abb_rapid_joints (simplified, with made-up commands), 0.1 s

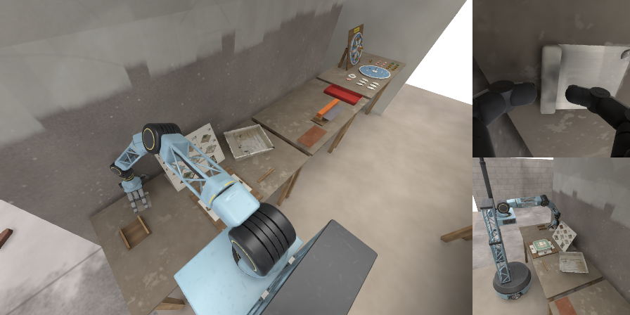R joints 1 83 30 61 -35 46 -135, 842 224 20, -7 9 -99, -96 25 9, 32, tips 0 -29 158, 30 124 157, 0 27 160, -30 124 158. Torso joints 784. Base. Head -43 50. Camera -2 151 1081, 47 -44 -77, -68 -73 0
MoveAbsJ [0.8,83.3,29.7,61.0,-34.5,46.4,-135.0], v10, fine, tool0;
g_MoveTo 31.9;
Set_thumb [0.0,-28.7,157.7];
Set_index [30.3,124.1,157.1];
Set_middle [0.0,26.5,160.1];
Set_ring [-30.3,123.7,158.0];
Set_torso [783.8];
Set_base [0.0,0.0,0.0];
Set_head [-42.9,50.0];

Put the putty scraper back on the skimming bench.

MoveAbsJ [1.8,78.6,30.2,67.1,-35.0,45.6,-132.7], v300, fine, tool0;
g_MoveTo 50.2;
Set_thumb [0.0,-39.7,161.7];
Set_index [30.3,123.6,157.5];
Set_middle [0.0,37.5,164.1];
Set_ring [-30.3,124.7,157.0];
Set_torso [785.0];
